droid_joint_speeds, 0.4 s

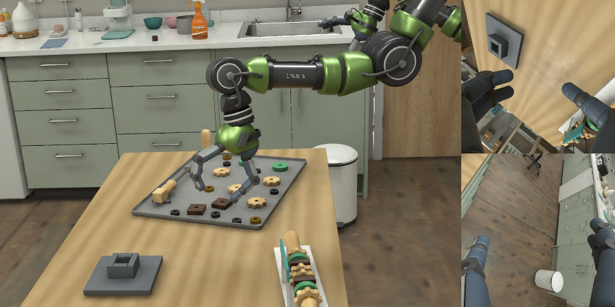R joints 5 -15 135 19 -97 30, 496 -232 279, 83 -12 -54, 38 -58 72, 126, tips 0 -75 146, 12 74 147, -12 74 147. L joints 31 27 69 -12 -108 4, 563 566 143, 28 44 -85, -77 -43 -47, 59, tips 0 39 138, 12 -38 138, -12 -38 138. Torso joints 792. Base. Camera 103 1672 675, 34 -87 -35, -94 -34 -6

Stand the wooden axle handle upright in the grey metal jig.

[0.01, 0.00, -0.01, 0.01, 0.00, -0.01, 0.00, 0.000, 0.000, 0.000, 0.000, 0.000, 0.000, 0.000, 0.000, 0.000, -0.01, 0.00, 0.00, 0.00, 0.00, 0.00, 0.53, 0.000, 0.000, 0.000, 0.000, 0.000, 0.000, 0.000, 0.000, 0.000, 0.000, -0.001, 0.104, -0.434]
